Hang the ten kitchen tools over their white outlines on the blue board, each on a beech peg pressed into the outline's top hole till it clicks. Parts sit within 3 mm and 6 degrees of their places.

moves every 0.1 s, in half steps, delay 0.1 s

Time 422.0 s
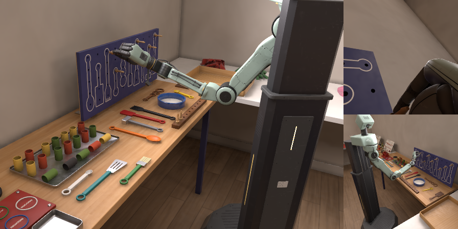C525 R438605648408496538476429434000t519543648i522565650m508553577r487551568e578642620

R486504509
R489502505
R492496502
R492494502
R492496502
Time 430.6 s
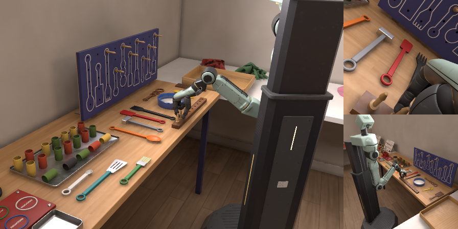C525 R523676624500600500409500542000t520542649i522568651m508552589r487548580e628657600

Rt500504499i500496498r500500499
Rt501509497i502491496m500500496r500500497
Rt501513495i502487494r500500496
Rm500500496r500500496
R502498499t501513496i502487496m500500496r500500496
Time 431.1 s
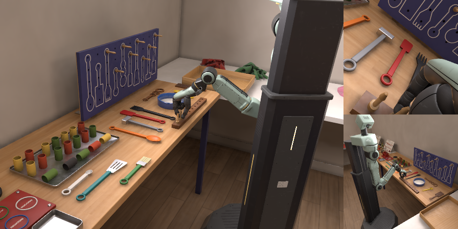C525 R523676624500600500409500542000t519544648i522566650m508553585r487548576e628657600

R502486499m500500496r500500497
R500470500m500500496r500501497
R495460506503498503500m500500496r500501497
R486456509507496510500
R463452509513492521500m500500497r500501497
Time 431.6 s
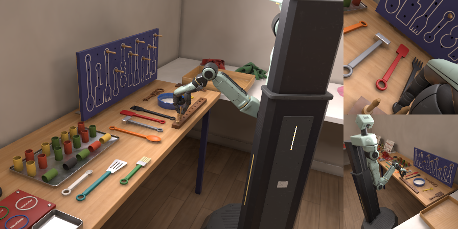C525 R521668625496600503409495541000t519544648i522566650m508553579r487549571e625657601

R440448510520486529500
R418446507527482538500i502487495m500501497r500501498
R404446503533482544500
R402448501533482546500t502512496r500501499
R404450501531482547500
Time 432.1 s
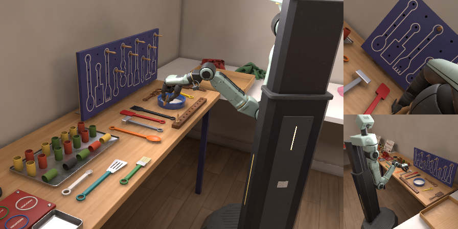C525 R498653628461589524412456521000t519544648i522566650m508554576r487551568e622657601

R406452500531482547500
R407454498533482544500
R409456497530484543500
R413458496530486543500
R413458498530488543500
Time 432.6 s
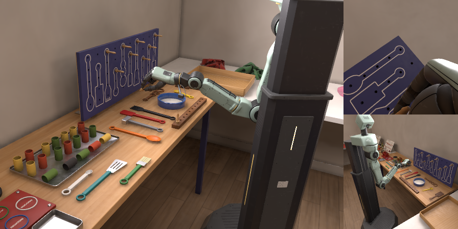C525 R471639628427557538435424490000t520544648i522566650m508554576r486551568e614656602

R415458497530488541500
R415458495528488542500
R415460497527490540500
R417464497527492538500
R424468497523494533500
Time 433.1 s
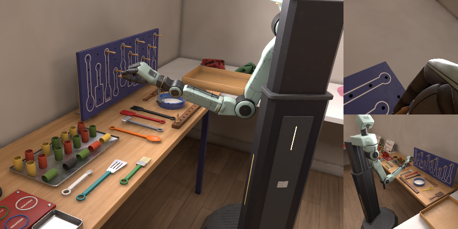C525 R447626628410516541468413463000t520544648i522566650m508554576r486551568e594651606

R432472503519496528500
R441480506515496521500
R455490510509498514500
R466496511504498507500
R476498510
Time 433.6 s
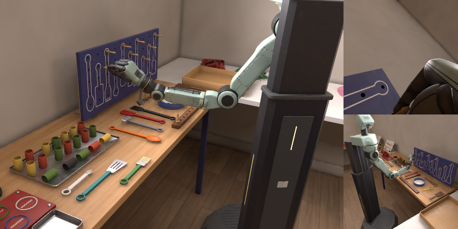C525 R432620630408494539485414452000t520544648i522566650m508554576r486551568e575642610

R485498507
hold
hold
R492504502
R485508505
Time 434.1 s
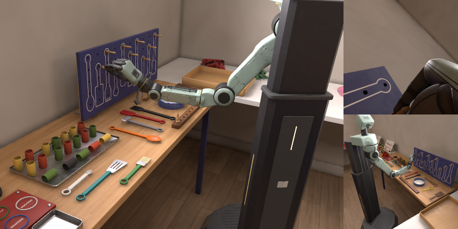C525 R429621631408495539485414452000t520544648i522566650m508554576r486551568e572640611

R485504505
R489502505
R493496504
R495494504
R492496502
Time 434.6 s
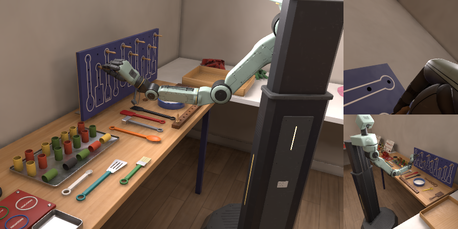C525 R426621632408495539485414452000t520544648i522566650m508554576r486551568e569637612

R492498502
R493500504
R493500504
hold
hold
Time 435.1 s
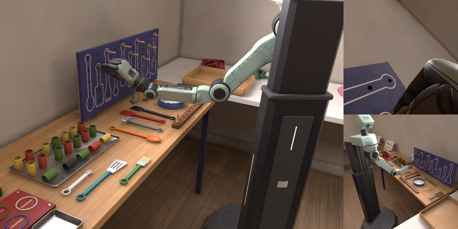C525 R425620633408495539485414452000t520544648i522566650m508554576r486551568e567636613

hold
R489502505
R483500507
R476500512
R473500515
R471500515
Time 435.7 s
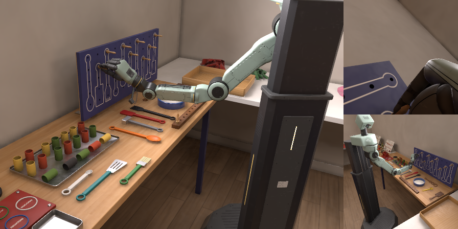C525 R423621634408494539485414452000t519544648i522566650m508554576r486551568e563633614

R476502512
hold
R480502510
R487502506
R495500504
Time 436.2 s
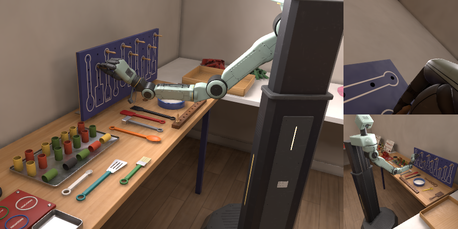C525 R422621634408495539485414452000t519544648i522566650m508554576r486551568e563633614

R498500501
R502502499
hold
hold
hold
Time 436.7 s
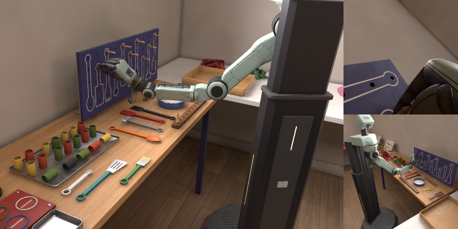C525 R423621634408495539485414452000t519544648i522567650m508554576r486551568e564634613

hold
Rt501506498i501493498
Rt500499500i500499500
Ri500501500
R500500500t500499500
hold
Rt500499500i500501500
Rt500495500i499505499m500500501r500500501
Rt501490500i499511499m500500502r500498505
Rt501492501m500499508r500499506
Rt500497501i499505501m500499506r500499507
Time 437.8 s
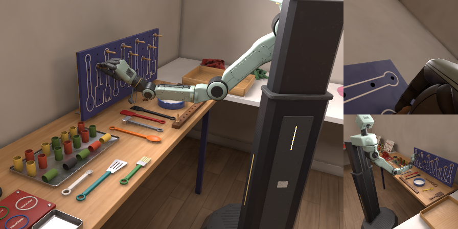C525 R423621634408495539485414452010t519535648i521576649m508554577r487550571e564634613

Rm500497506r500499506
Rt500501500m500498505r500499505
R506500498r500499503
R515500493
R531500486m500501502r500500501
